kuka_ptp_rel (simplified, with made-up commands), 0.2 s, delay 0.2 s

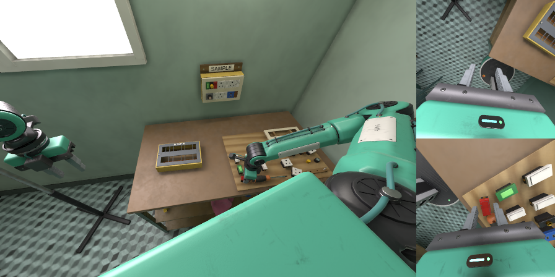R joints 74 74 -117 132 55 -63 13, 336 -336 55, 1 0 -100, 82 -57 1, 37. L joints 88 59 -81 119 93 -97 59, 497 277 317, 0 0 -100, -1 -100 0, 48. Torso joints 705. Base. Head -24 49. Camera 126 -32 713, 60 -27 -75, -41 -91 0

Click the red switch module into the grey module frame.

R: PTP_REL {A1 -0.29, A2 -0.16, A3 -0.09, A4 -0.26, A5 -0.30, A6 0.27, A7 0.12}
